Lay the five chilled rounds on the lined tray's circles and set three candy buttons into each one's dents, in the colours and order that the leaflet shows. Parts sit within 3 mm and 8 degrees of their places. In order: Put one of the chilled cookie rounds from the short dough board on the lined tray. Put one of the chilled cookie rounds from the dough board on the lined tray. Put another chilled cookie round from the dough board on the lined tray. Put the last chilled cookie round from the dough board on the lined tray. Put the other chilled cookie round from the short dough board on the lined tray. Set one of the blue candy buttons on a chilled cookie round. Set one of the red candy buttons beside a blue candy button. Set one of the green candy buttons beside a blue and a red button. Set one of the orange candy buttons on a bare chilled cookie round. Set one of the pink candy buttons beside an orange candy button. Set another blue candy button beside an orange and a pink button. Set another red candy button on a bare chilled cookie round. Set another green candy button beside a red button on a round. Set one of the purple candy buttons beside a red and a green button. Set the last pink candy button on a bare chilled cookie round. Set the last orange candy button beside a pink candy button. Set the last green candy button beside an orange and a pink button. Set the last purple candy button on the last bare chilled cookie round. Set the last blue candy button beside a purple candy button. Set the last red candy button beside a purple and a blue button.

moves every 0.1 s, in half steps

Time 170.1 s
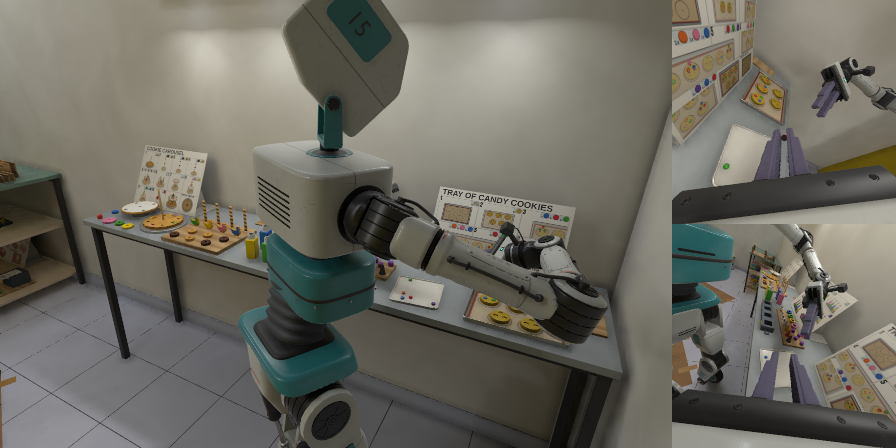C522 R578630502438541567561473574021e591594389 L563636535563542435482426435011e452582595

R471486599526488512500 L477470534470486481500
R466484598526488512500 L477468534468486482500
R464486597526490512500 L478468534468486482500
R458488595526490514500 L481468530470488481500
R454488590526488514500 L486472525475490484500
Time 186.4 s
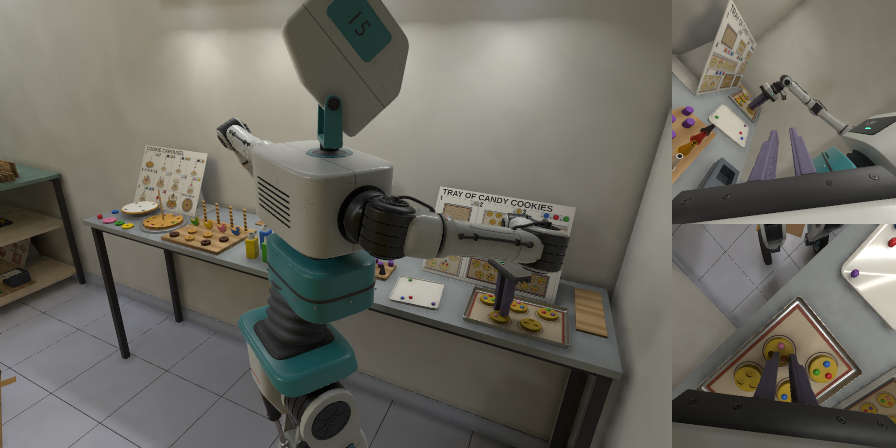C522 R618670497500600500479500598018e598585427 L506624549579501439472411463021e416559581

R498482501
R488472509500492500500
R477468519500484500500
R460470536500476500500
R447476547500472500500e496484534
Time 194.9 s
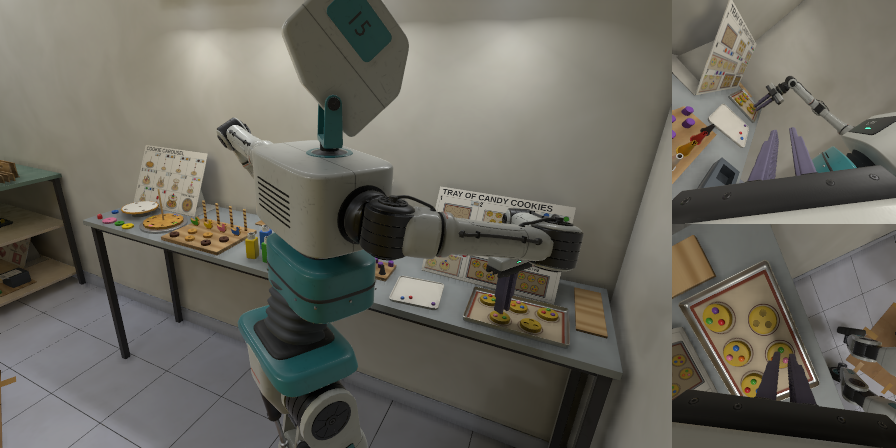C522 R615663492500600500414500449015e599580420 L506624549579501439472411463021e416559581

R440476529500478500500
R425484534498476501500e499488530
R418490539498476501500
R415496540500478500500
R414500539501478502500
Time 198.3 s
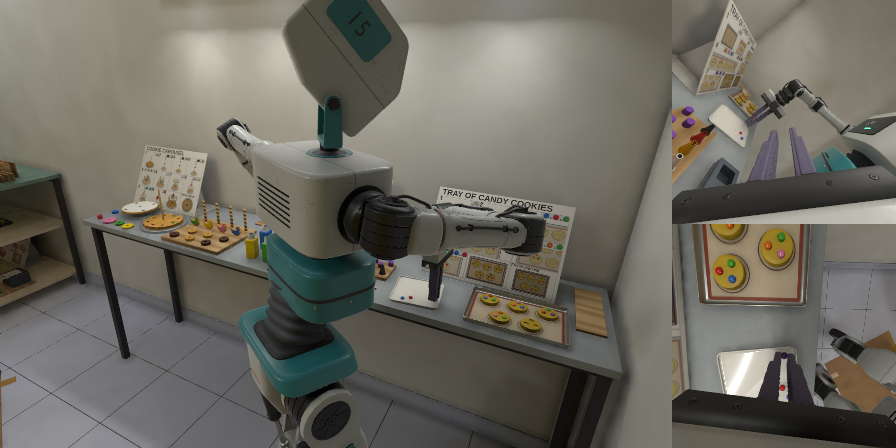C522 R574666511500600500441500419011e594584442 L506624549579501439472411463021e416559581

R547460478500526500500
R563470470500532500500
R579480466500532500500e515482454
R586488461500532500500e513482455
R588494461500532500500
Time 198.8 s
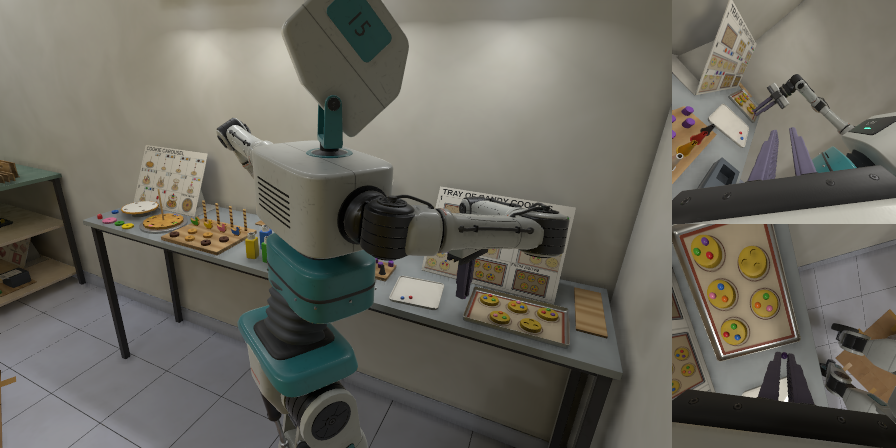C522 R591660503500600500422500437011e598579430 L506624549579501439472411463021e416559581

R590498460500532500500
R590500460500532500500
R588502461500532500500
R587502459500534500500
R586504461499534498500
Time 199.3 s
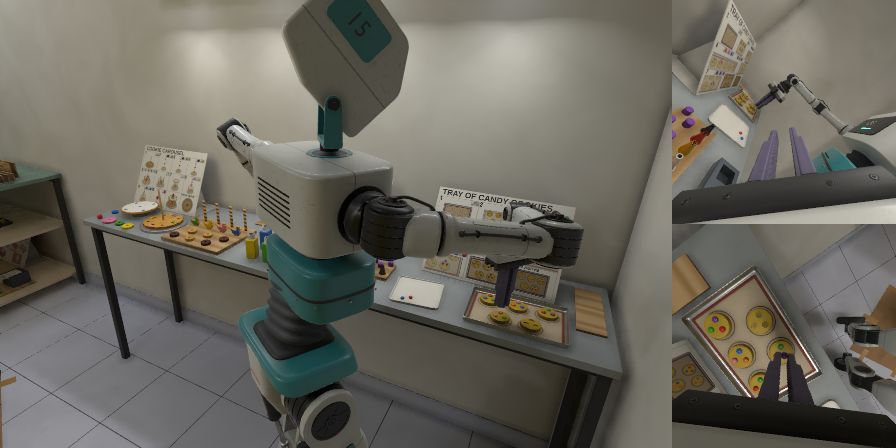C522 R616660492499600500407499464011e599579420 L506624549579501439472411463021e416559581

R577506465499532498500
R564510472499530498500
R544510479499522498500e500498500
R526508488500514500500
hold
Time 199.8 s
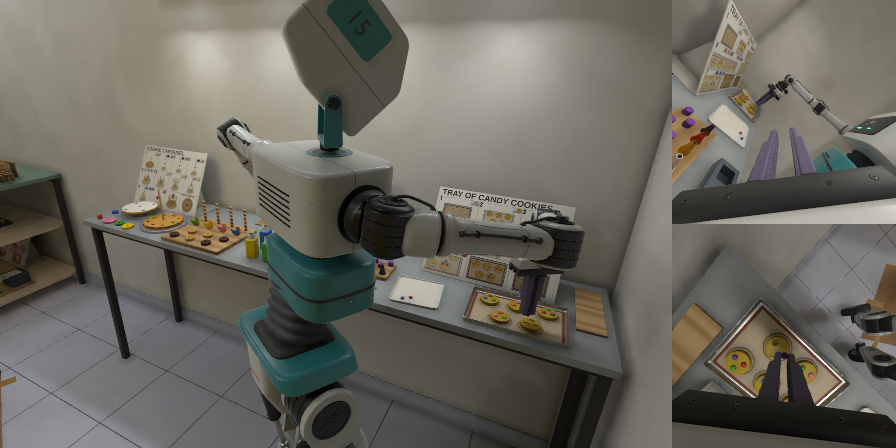C522 R631663485499600500401499488011e599580419 L506624549579501439472411463021e416559581

R502502499
R500500500499500498500
hold
hold
hold
hold
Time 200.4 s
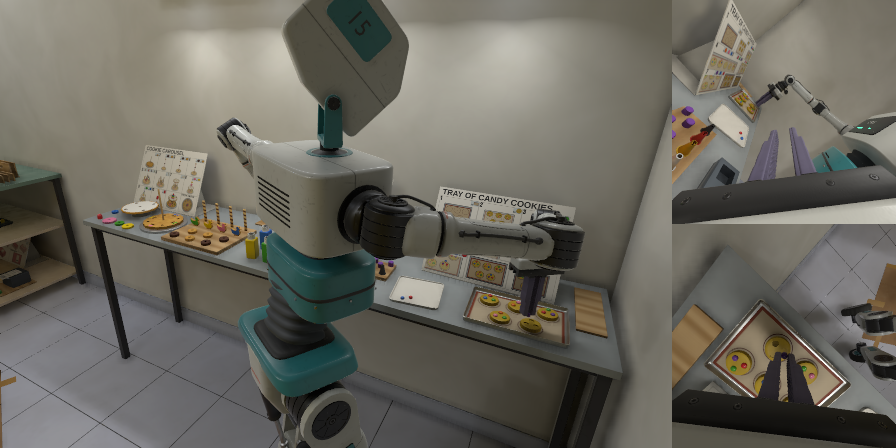C522 R631663485500600500401500488011e599580419 L506624549579501439472411463021e416559581

R501514502
R501526502
R501528502
R501522502
R498518501
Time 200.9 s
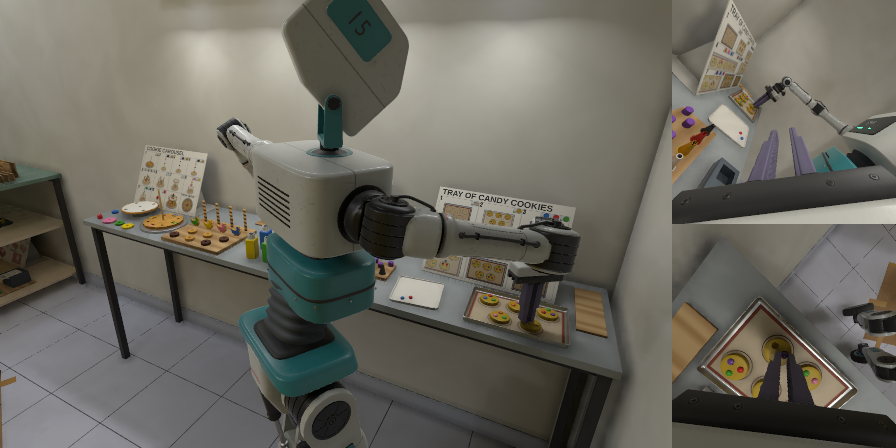C522 R631668486500600500401500488011e599582421 L506624549579501439472411463021e416559581

R500512500500500500507
hold
hold
hold
hold
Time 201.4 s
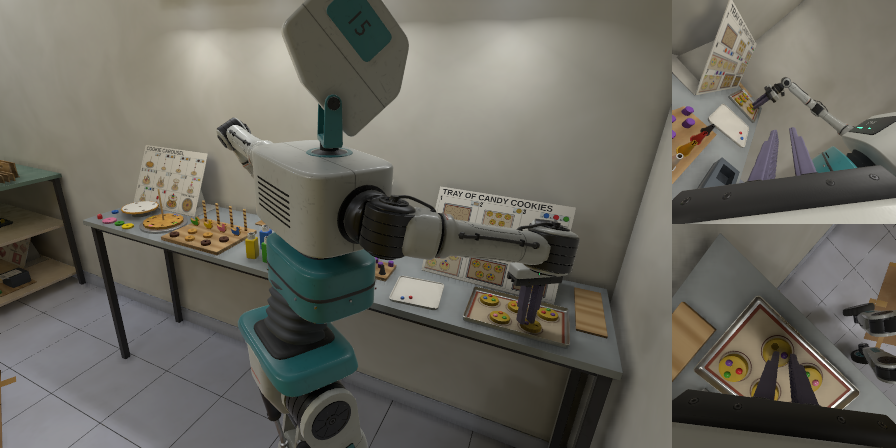C522 R631670486500600500401500488018e599583421 L506624549579501439472411463021e416559581

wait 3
R500492500
R498482501500502500500
R487472505500510500500
R470468511500518500500
R450470521500524500500
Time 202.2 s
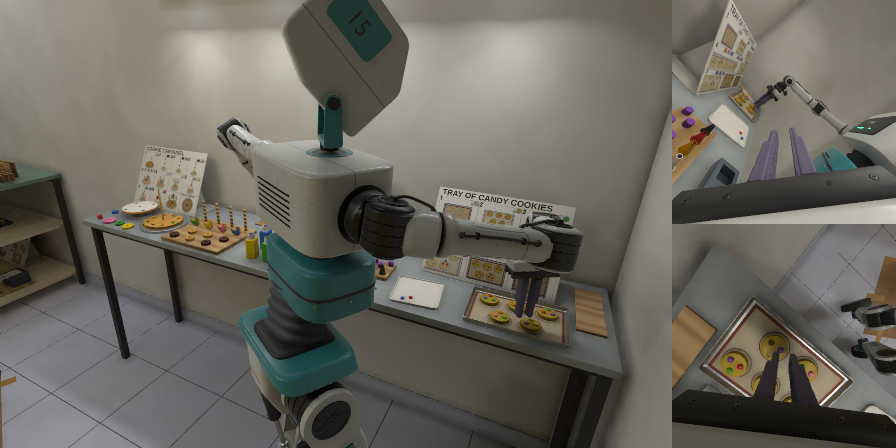C522 R628664487500600500400500495018e599581420 L506624549579501439472411463021e416559581

R436476528500528500500e502486506
R423484535500530500500e500488513
R413490537501530502500e499496515
R410496538501530502500e498498524
R410500538501530502500
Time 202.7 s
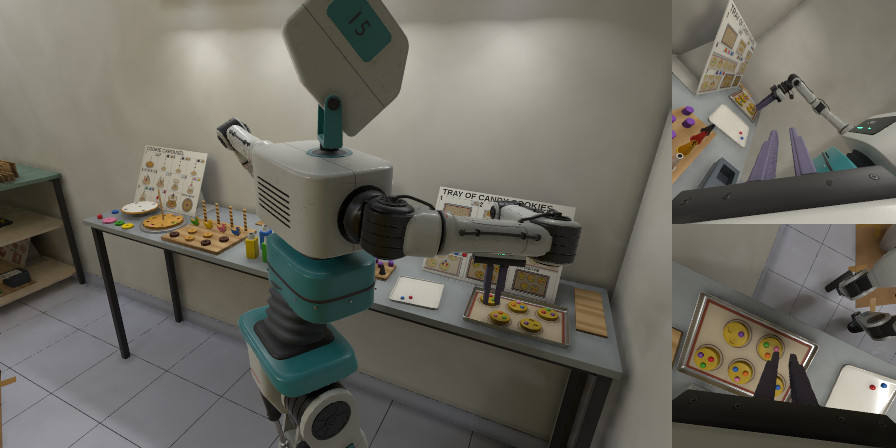C522 R607660496500600500403500523018e599579423 L506624549579501439472411463021e416559581

R410500540501530502500
R410500538501532502500
R410500538500532500500
R410500538500530500500
R410500540501530502500
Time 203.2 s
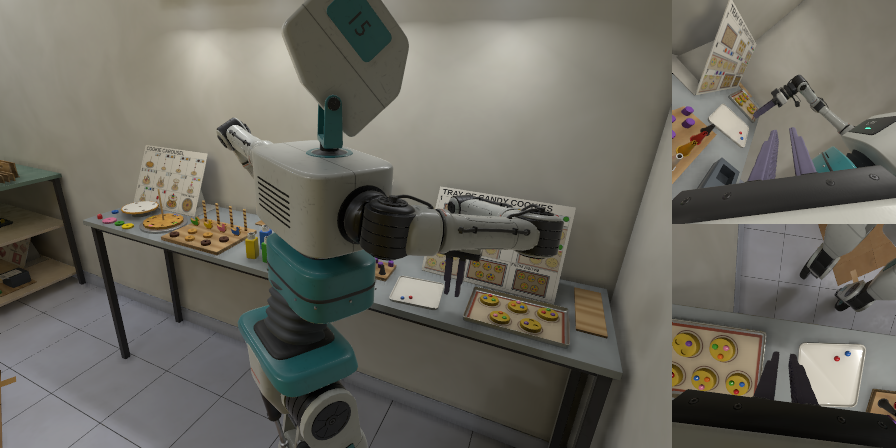C522 R582660507501600500413501550018e597581434 L506624549579501439472411463021e416559581

R410500540501530502500e482504556
R410506538500530500500
R413510537500532500500
R422518531501532502500
R436522528501528502500
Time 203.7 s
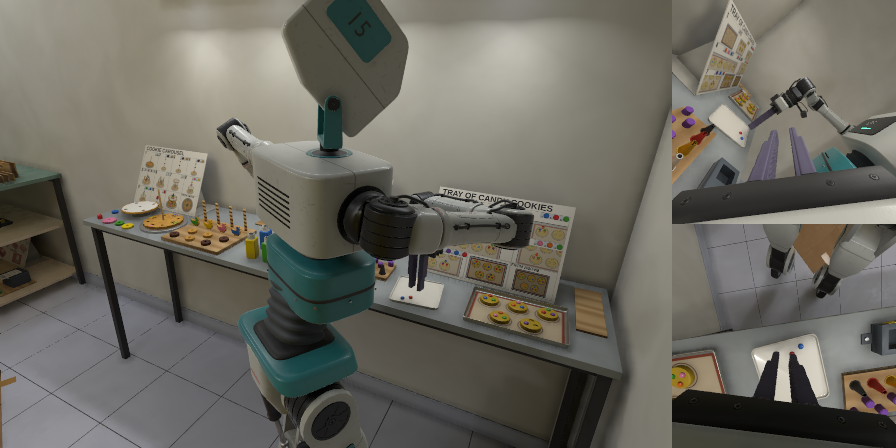C522 R558662517500600500432500573018e590584450 L506624549579501439472411463021e416559581

R456524521501520502500
R474520512500512500500
R489512504502506499500
hold
hold
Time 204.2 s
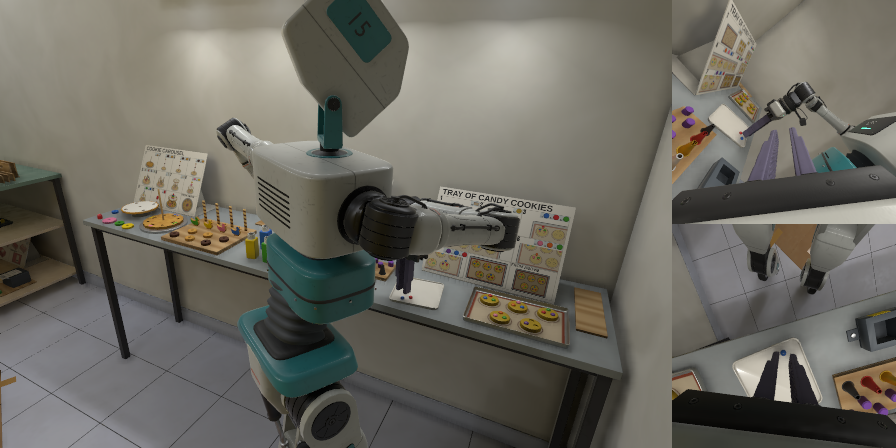C522 R552666520500600500440500580018e587588455 L506624549579501439472411463021e416559581

R502500499
hold
hold
hold
R502514499
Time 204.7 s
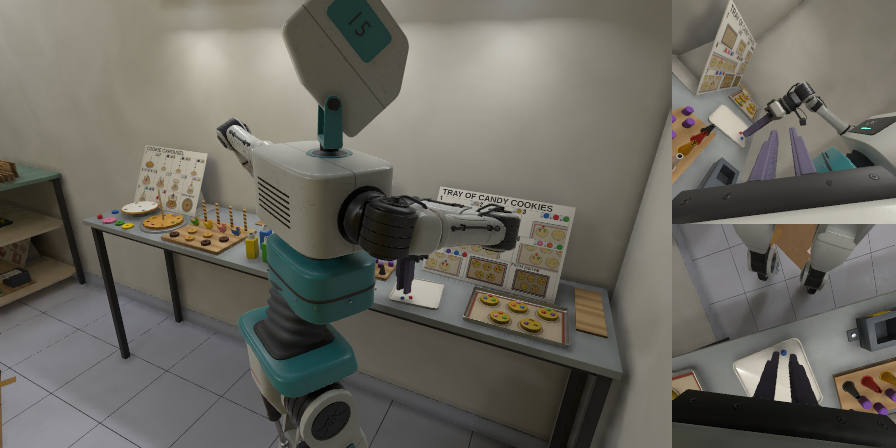C522 R552666520500600500440500580018e587588455 L506624549579501439472411463021e416559581

R501524497
R501524497
R500518500
R500512500
R500508500
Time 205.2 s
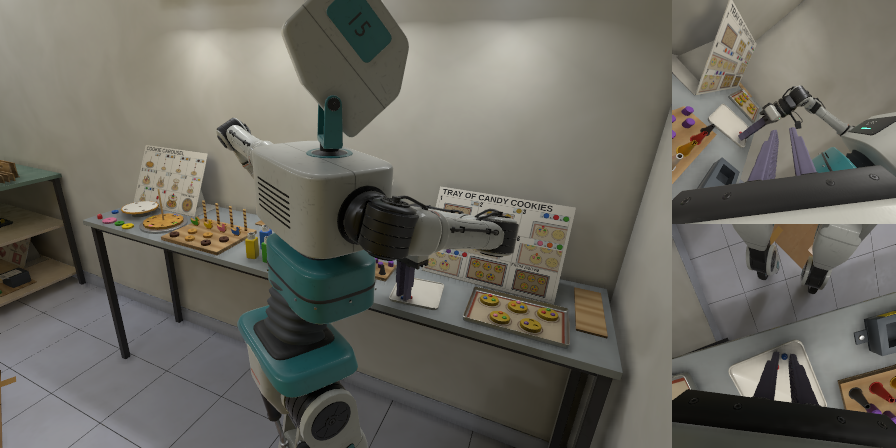C522 R552672519500600500440500580018e586590454 L506624549579501439472411463021e416559581

R500504500
hold
R500500500500500500491
hold
hold
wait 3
